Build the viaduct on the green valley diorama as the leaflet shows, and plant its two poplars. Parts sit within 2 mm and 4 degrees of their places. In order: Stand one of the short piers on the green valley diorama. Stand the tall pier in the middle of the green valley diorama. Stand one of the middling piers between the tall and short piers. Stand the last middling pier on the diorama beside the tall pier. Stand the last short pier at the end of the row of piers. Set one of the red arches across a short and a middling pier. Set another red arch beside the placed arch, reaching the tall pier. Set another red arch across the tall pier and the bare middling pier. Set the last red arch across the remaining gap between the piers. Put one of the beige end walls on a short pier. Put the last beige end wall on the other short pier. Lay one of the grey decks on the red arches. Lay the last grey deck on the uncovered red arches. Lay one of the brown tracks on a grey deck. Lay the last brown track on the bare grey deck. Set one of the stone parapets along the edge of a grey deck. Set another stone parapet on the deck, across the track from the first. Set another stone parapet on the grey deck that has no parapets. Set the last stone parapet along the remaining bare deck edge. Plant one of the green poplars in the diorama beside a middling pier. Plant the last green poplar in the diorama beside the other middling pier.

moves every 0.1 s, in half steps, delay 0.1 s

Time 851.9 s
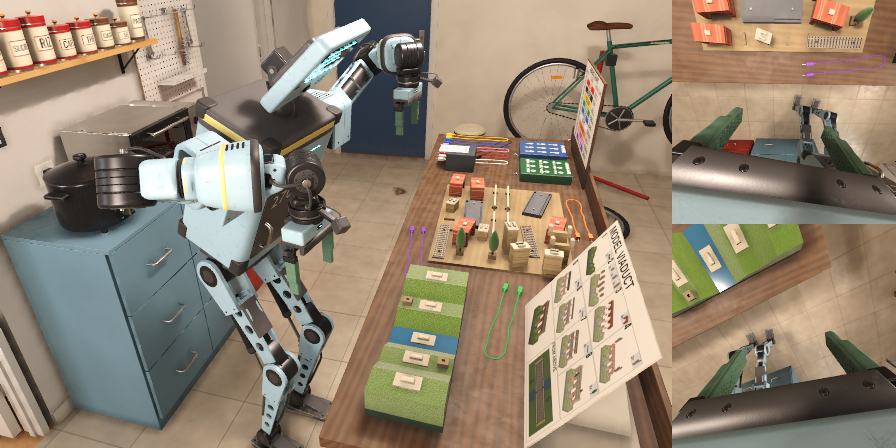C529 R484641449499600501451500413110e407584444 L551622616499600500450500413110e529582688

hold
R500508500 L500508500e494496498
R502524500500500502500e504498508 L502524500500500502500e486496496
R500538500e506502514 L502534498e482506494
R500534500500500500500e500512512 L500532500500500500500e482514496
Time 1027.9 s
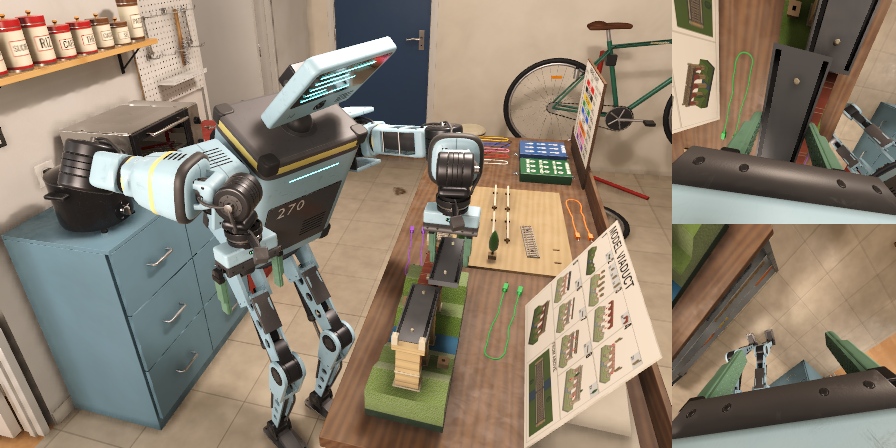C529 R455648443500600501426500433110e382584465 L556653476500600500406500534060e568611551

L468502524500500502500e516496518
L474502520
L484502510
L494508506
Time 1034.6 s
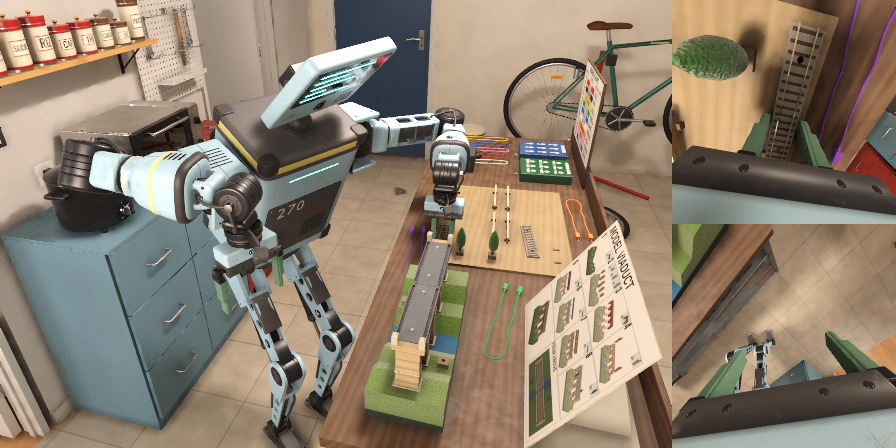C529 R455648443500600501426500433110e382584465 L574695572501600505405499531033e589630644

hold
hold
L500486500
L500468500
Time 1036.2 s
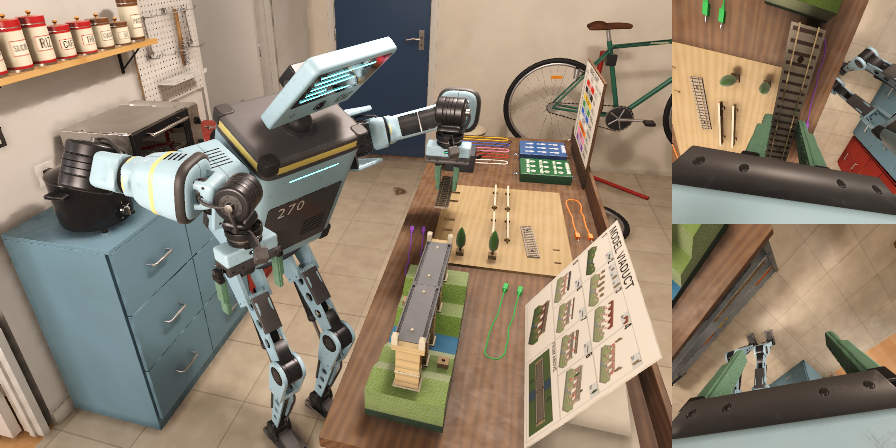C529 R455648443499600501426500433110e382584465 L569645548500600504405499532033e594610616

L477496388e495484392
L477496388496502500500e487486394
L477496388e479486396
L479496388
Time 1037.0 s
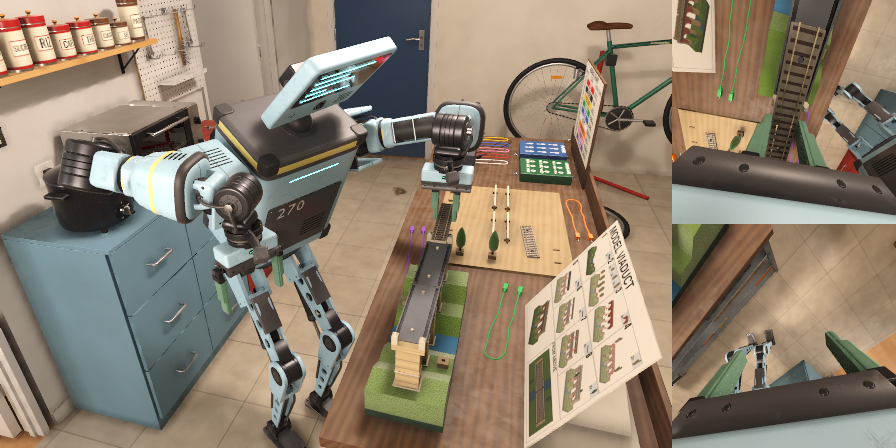C529 R455648443499600501426500433110e382584465 L559643501500600502406500533033e582605571

L481516398e445500420
L483526410
L492532442
L498534474
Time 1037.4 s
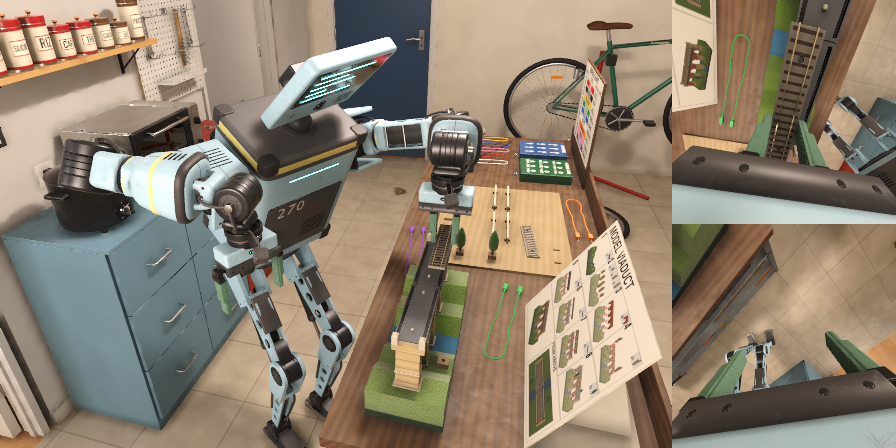C529 R455648443499600501426500433110e382584465 L554648482500600501406499534033e571607556

L502526494
L502514500498500500500
hold
hold
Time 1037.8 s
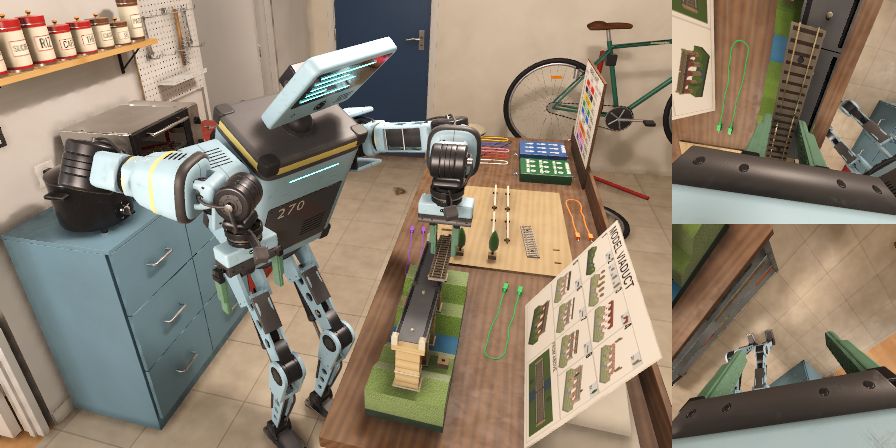C529 R455648443499600501426500433110e382584465 L555651482500600500406500534033e572609556

hold
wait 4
L496502506
L490502512
L484504518
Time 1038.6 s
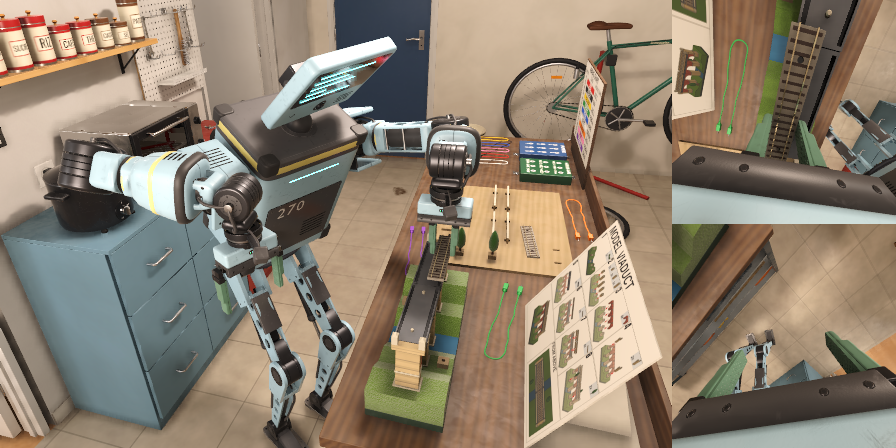C529 R455648443499600501426500433110e382584465 L554651483500600500406500533033e573609557

L482506520
L486508514
L494510506
L498512502
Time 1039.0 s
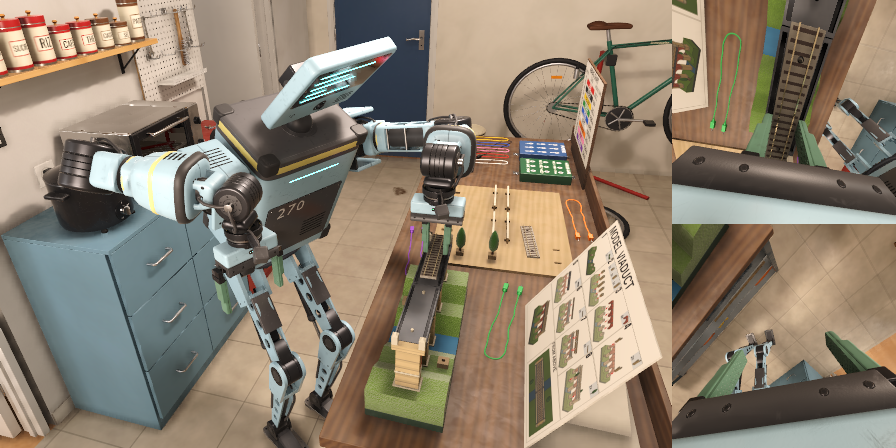C529 R455648443500600501426500433110e382584465 L551653486500600500406500533033e574610559

L500512500
L500510500
L500510500
L500512500
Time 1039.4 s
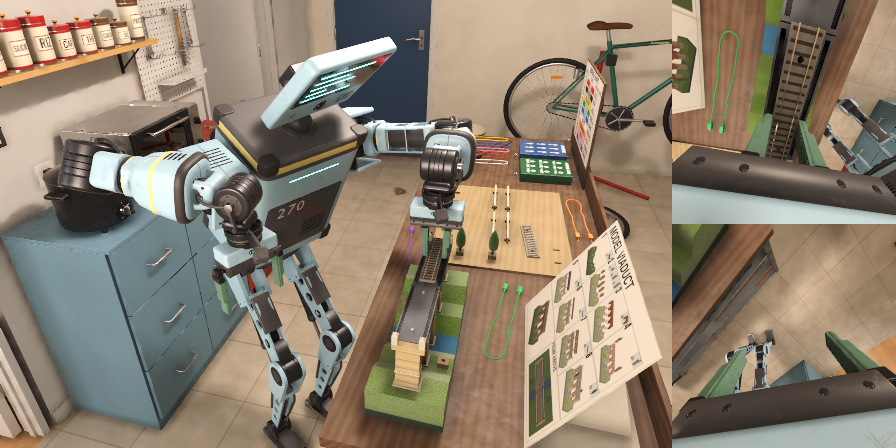C529 R455648443500600501426500433110e382584465 L551655486500600500406500534033e575611559

L500512500
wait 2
L500502500
L500500500500502500510
L500500500500502500509
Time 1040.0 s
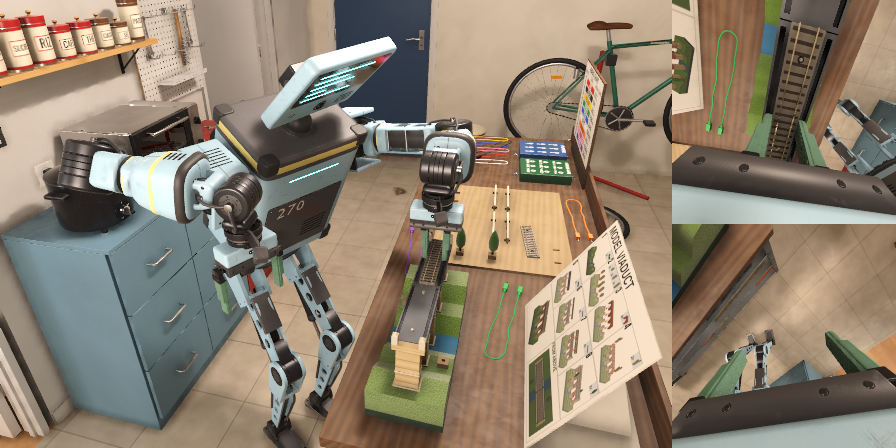C529 R455648443499600501426500433110e382584465 L551656486500600500406500534033e575612559

L500500500500500500500
hold
hold
hold
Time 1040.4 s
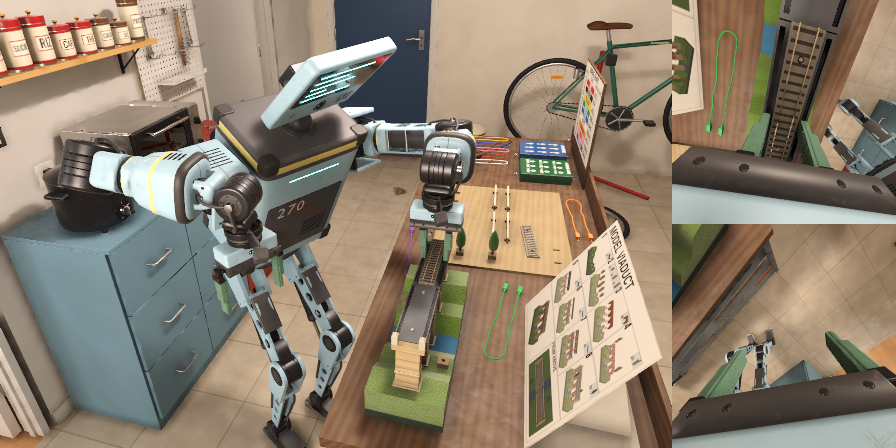C529 R455648443499600501426500433110e382584465 L551657486500600500406500534042e575612559

hold
L500494500
L500484500
L500474500e496480502
L500468500
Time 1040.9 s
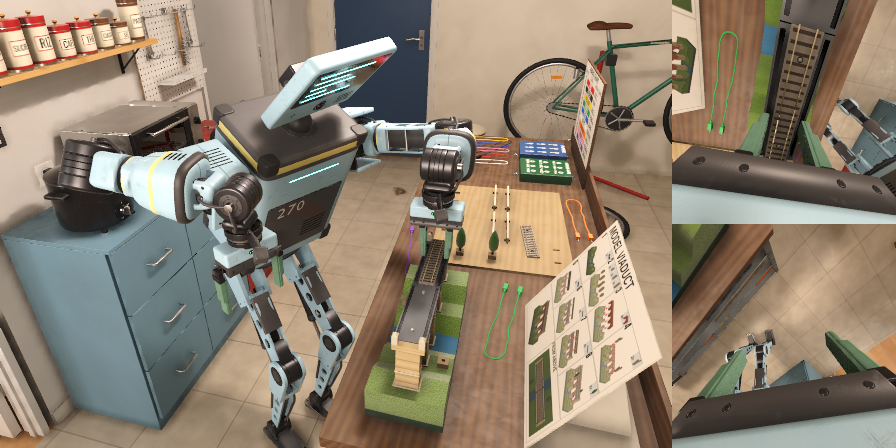C529 R455648443500600501426500433110e382584465 L551654486500600500406500534042e575610559

L500472500
L500482500
L500490500
hold
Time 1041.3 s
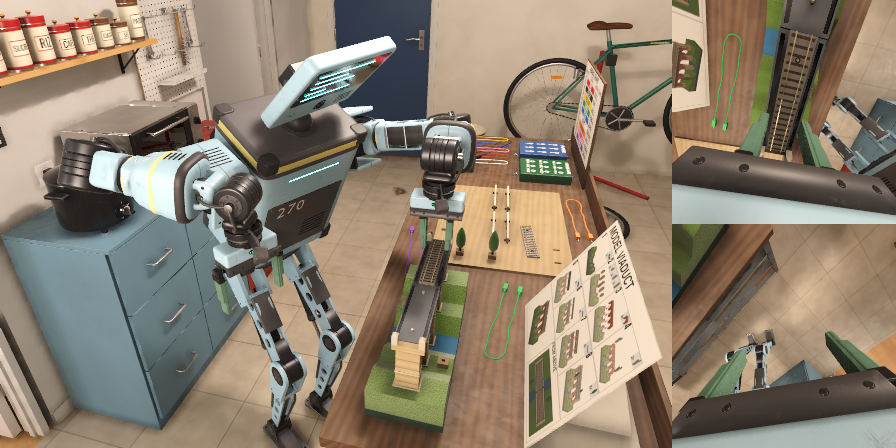C529 R455648443499600501426500433110e382584465 L551649486500600500406500534042e574607559

hold
B500499500
B502496500
B506490500
B510484500
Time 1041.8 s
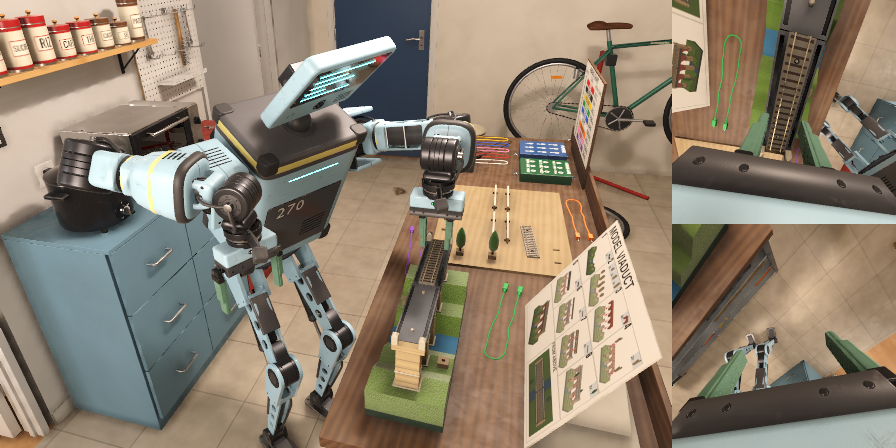C529 R455648442499600501426500433110e381584463 L550649485500600500406500534042e573607557

B514477500
B517472501
B519468501
B520467500
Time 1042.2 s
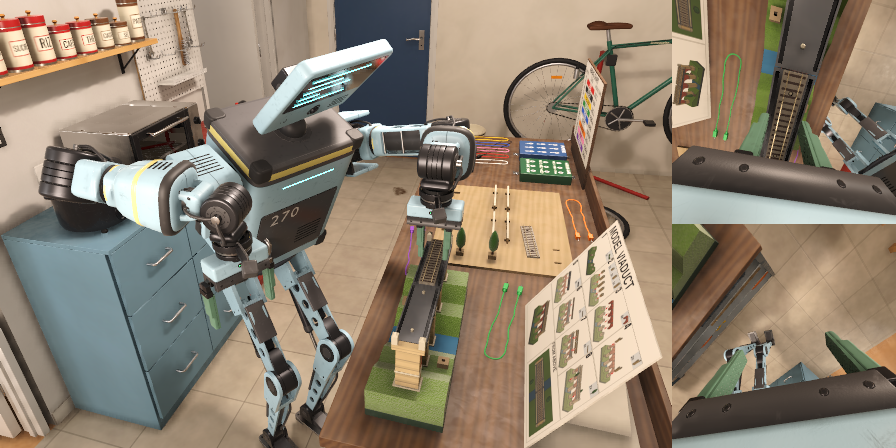C529 R451648429499600501426500433110e377584450 L547649471500600500406500534042e569607544

B520466500
B520467501
B518470501
B516474500
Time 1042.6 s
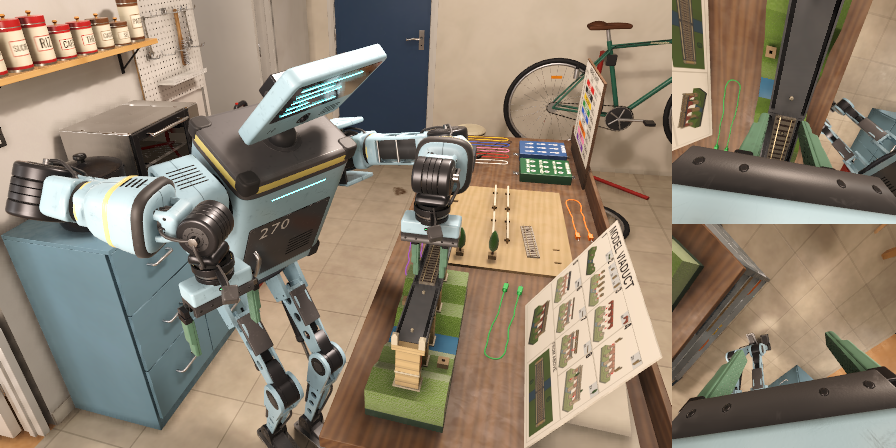C529 R446648412500600501426501433110e373584434 L542649455500600500406500534042e565607528

B512479500
B509486500
B505493500
hold
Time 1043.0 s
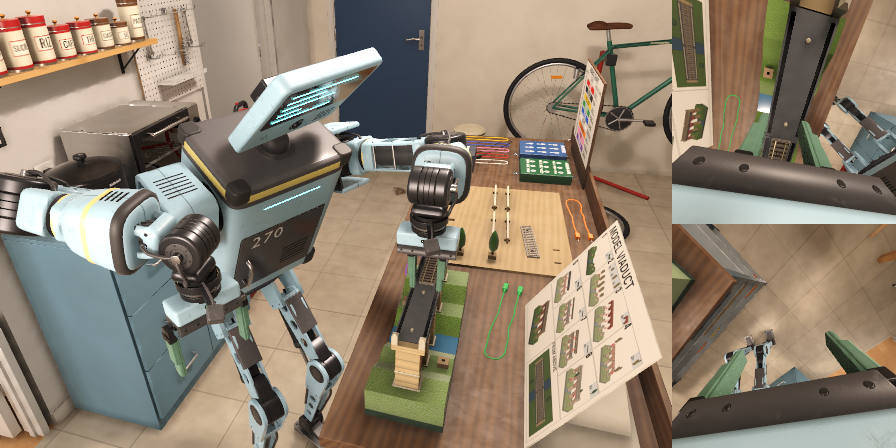C529 R444649405500600501426501433110e371584427 L540649448500600500406500534042e562607521

hold
hold
hold
hold
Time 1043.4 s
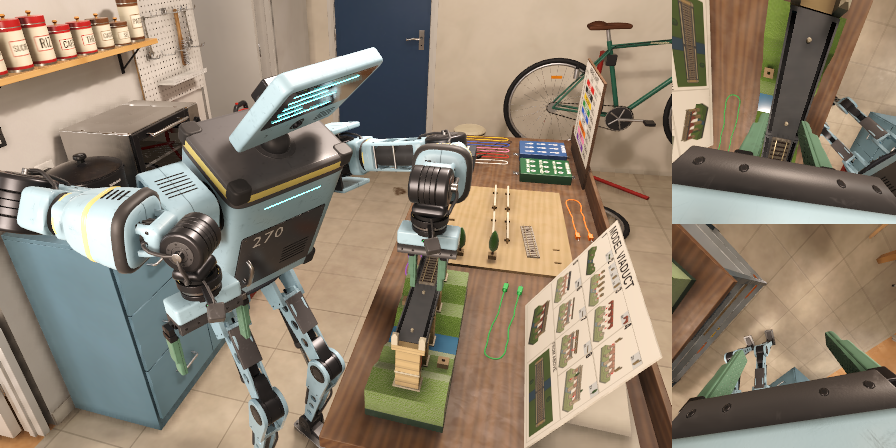C529 R444648405500600501426500433110e371584427 L540649448500600500406500534042e562607521

hold
hold
L502488502
L506478508
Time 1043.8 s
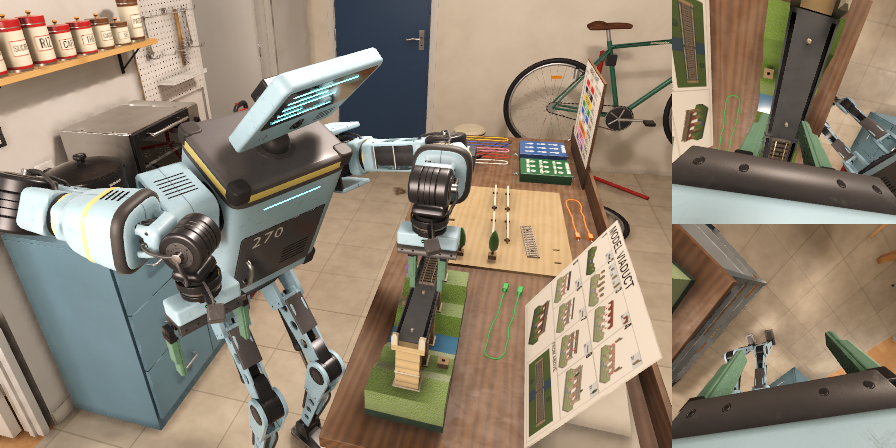C529 R444648405499600501426500433110e371584427 L540648448500600500406500534042e562607521

L524478530
L544486554500500500508
L561500571500498500500
L567512579500496500500e551510580
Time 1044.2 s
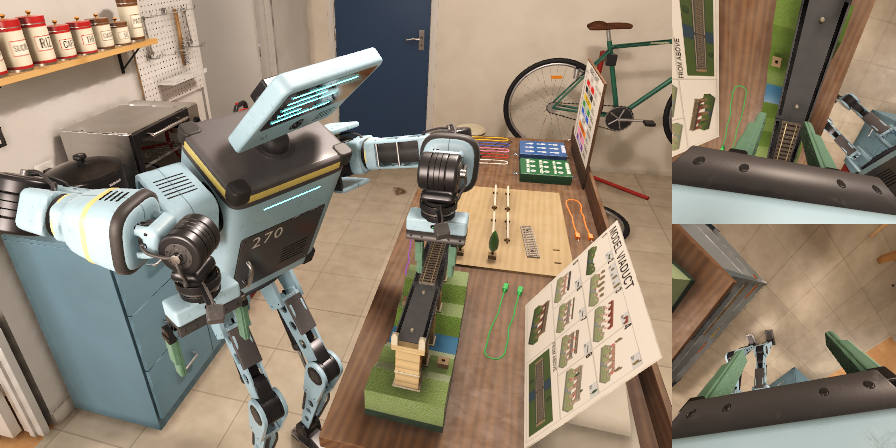C529 R444648405500600501426500433110e371584427 L548645458500600500406500533050e570607531

L569520581e549512590
L567520581502498500500e543516588
L567522581502498502500e535518586
L569524581
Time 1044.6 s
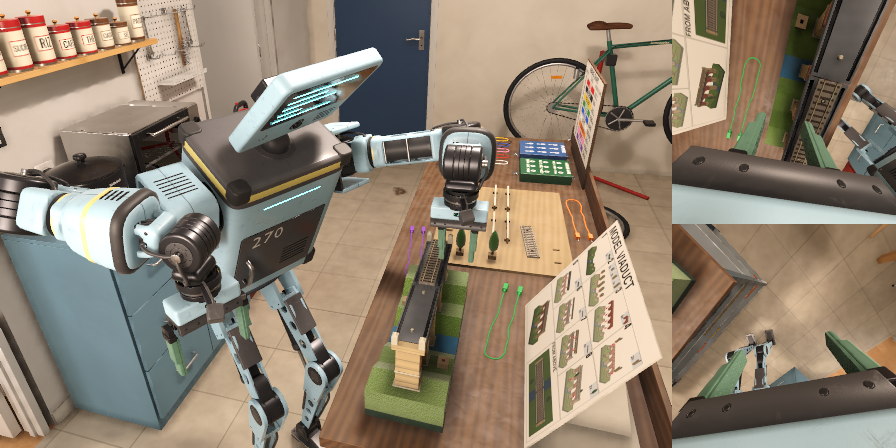C529 R444648405500600501426501433110e371584427 L563650476500600500405500531050e579610550

L569522581500496500500
L567522579
L567522579
L569522581502498500500e507516582
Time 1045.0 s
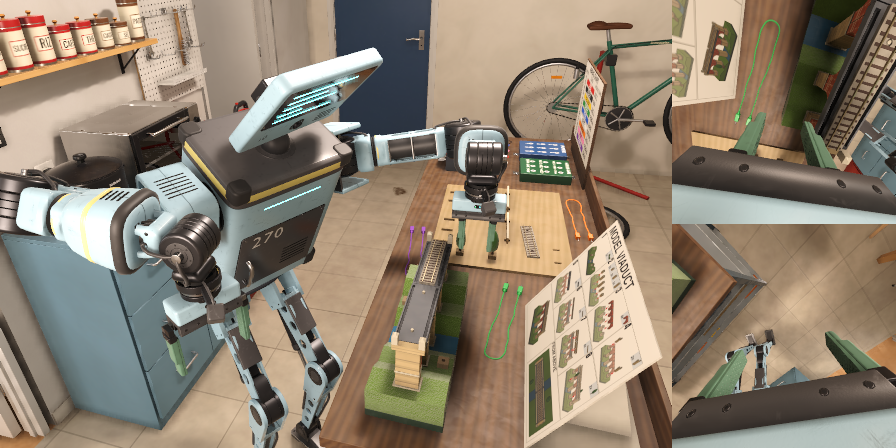C529 R444648405500600501426501433110e371584427 L578655493500600499404500530050e583615569

L569522581e501514580
L567522581500496500500e497514578
L567520579e493514576
L567526581502498500500e491516568
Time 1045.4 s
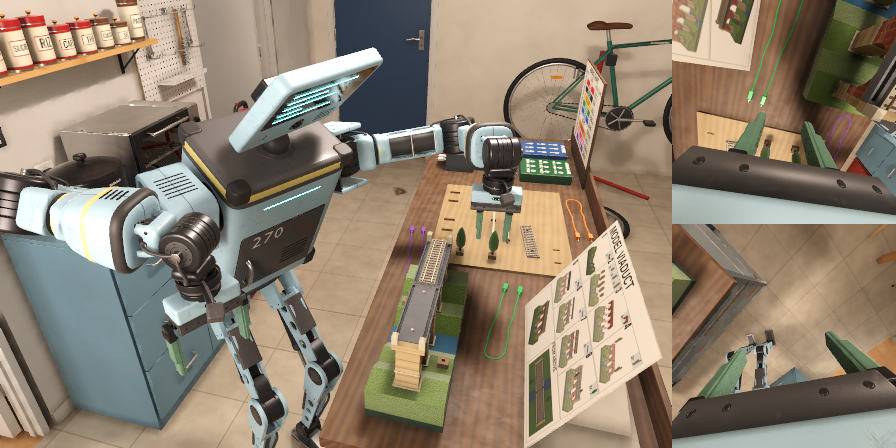C529 R444648405500600501426500433110e371584427 L593659511500600499404500528050e583619586

L569522581502498500500e489512562
L569522581
L569522581500496498500
L567520579
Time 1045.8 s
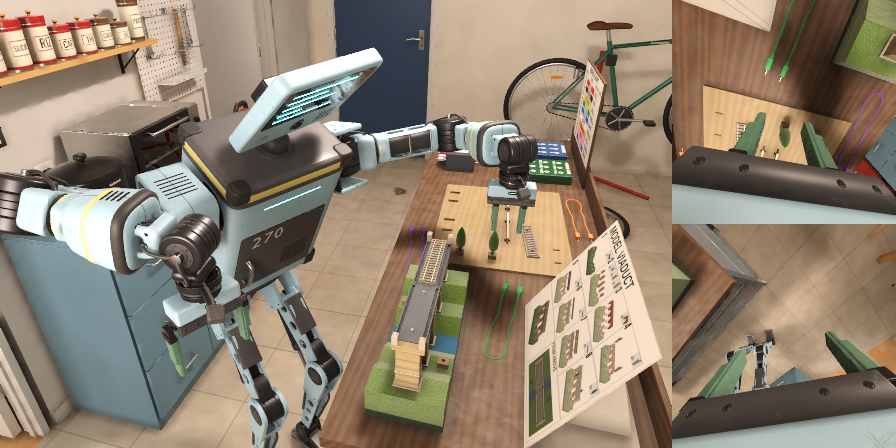C529 R444648405500600501426500433110e371584427 L608664528500600500403500526050e580622599

L567522579500498500500
L567522581500498500500
L567524581502496500500
L567526579
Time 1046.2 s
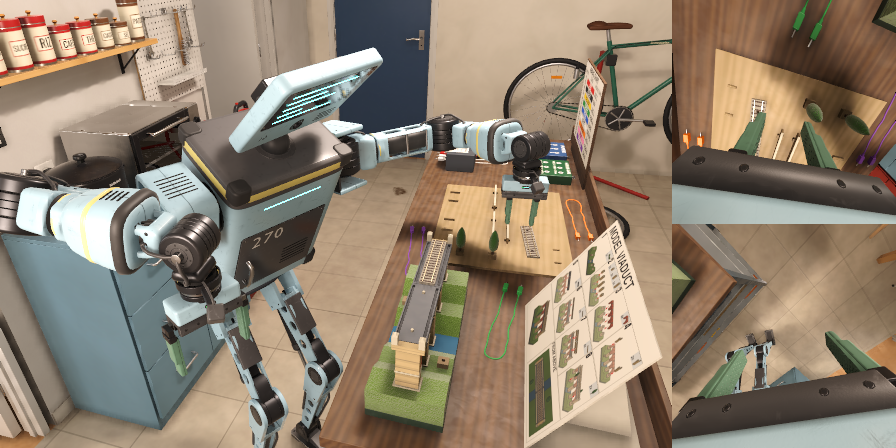C529 R444648405500600501426500433110e371584427 L622669545499600500403499524050e577624607

L565536577500498498500
L561546571500498498500e494504514
L546560556e498504506
L532566538
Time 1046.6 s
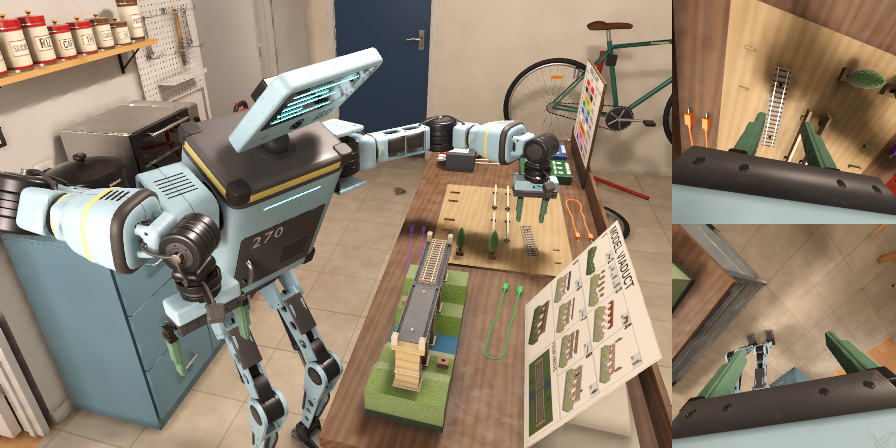C529 R444648405500600501426500433110e371584427 L635679560500600500403500523050e576625610

L516558520
L506538506
L500522500
L500510498
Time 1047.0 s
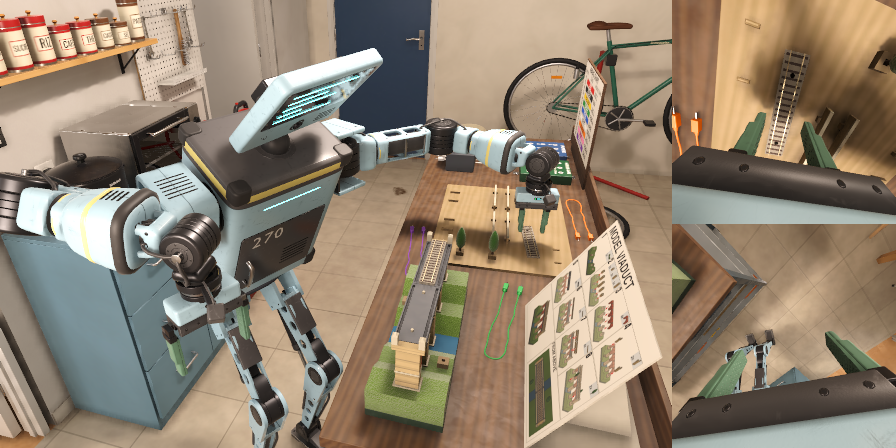C529 R444648405500600501426500433110e371584427 L637688563500600500403500523050e576627609

L500504500
hold
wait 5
L500508500
L500518500
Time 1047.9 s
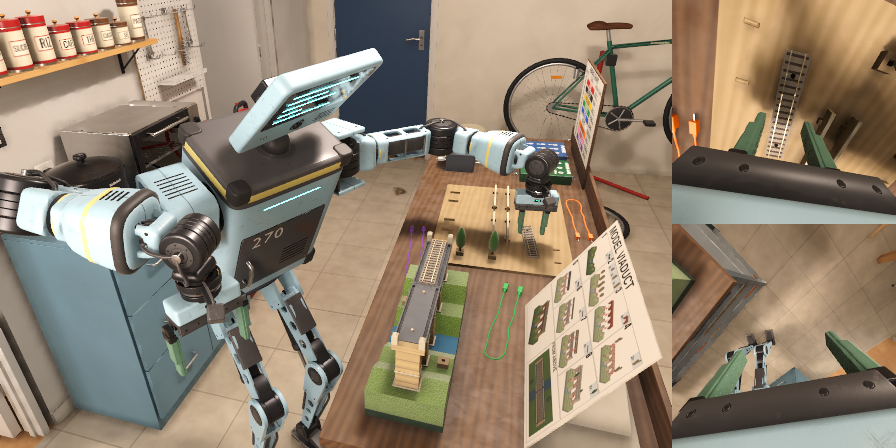C529 R444648405499600501426500433110e371584427 L637689563500600500403500523050e576628609

L500530498500498502500
L502534498
L502528500
L500516500
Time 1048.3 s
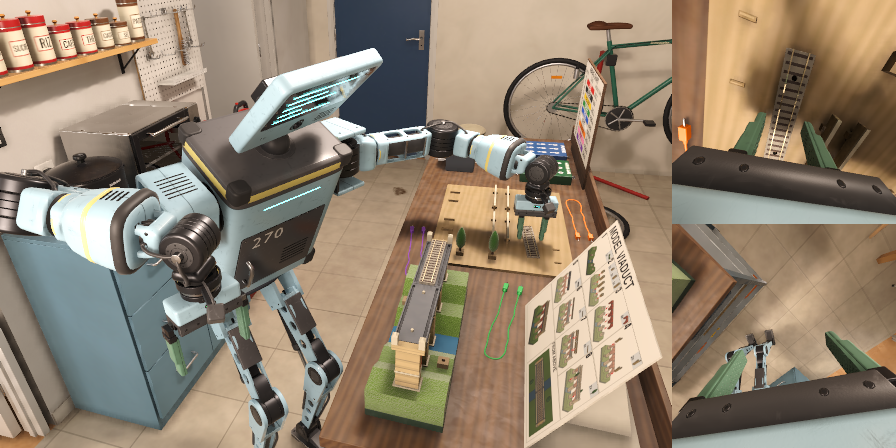C529 R444648405499600501426500433110e371584427 L637695563499600500402499522050e576629608

hold
hold
hold
L500500498498500500460
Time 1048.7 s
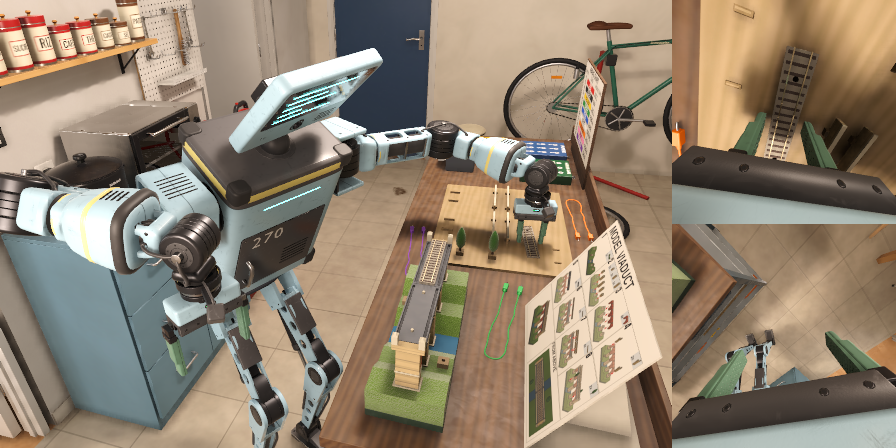C529 R444648405499600501426500433110e371584427 L637696563499600500402499522050e576629608

L500500500498500500460
L500500500500502500460
L500500500500502500490
L500500500500500500490
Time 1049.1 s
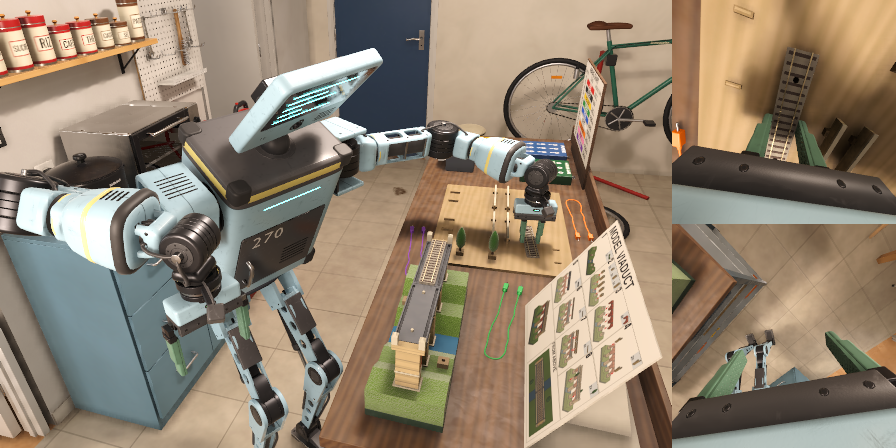C529 R444648405499600501426500433110e371584427 L637696563499600499403499522033e576629608

L500500500500500500490
hold
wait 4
L500488498
L498472492
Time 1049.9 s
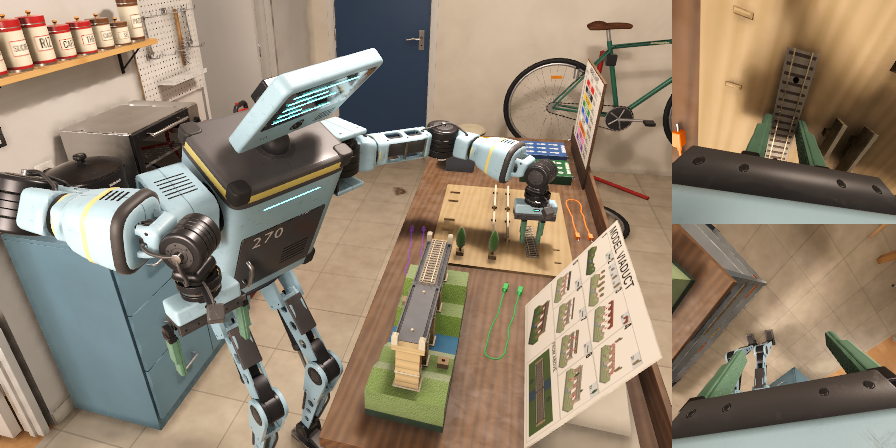C529 R444648405499600501426500433110e371584427 L637696562499600499403499523033e576629608

L488456472
L474446450
L465440430
L459444418
